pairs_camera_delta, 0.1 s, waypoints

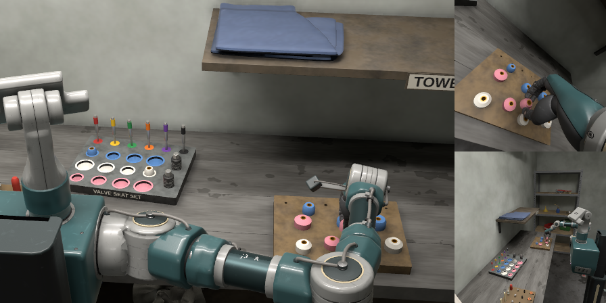R 269 160 1490, -1 81 58, 13 -58 81, 19, tips 15 29 124, 23 63 125, 7 62 126, -10 42 56, -22 41 51. Base. Camera 1058, 2 -83 -56

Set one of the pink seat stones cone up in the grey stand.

position x=-60 y=-12 z=+16 rotation rx=+0.0 ry=-2.3 rz=-1.5 grip=-15 thumb thumb_x=+1 thumb_y=+12 thumb_z=-3 index index_x=-1 index_y=-7 index_z=-2 middle middle_x=+0 middle_y=-6 middle_z=-2 ring ring_x=+0 ring_y=+1 ring_z=+0 little little_x=+0 little_y=+0 little_z=+0 | base forward=+0 left=-1 turn_left=+0.0
